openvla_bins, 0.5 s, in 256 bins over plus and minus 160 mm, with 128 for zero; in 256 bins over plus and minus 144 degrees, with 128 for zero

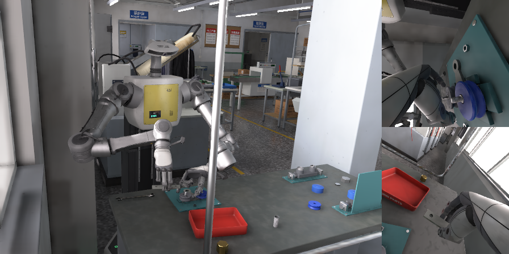R -99 237 1246, -5 97 25, 11 25 -96, 17, tips 15 32 134, 26 65 135, 7 65 136, -11 46 60. L -21 295 1384, -45 76 -46, 85 21 -49, 45, tips 12 -8 134, 16 -92 135, 7 -47 80, -11 -43 71. Camera 678, 4 -97 -25

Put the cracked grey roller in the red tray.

128 128 128 128 128 128 5 129 128 128 128 128 128 128 128 128 128 128 128 127 136 130 128 128 128 105 129 125 129 128 128 128 128 128 128 129 128 128
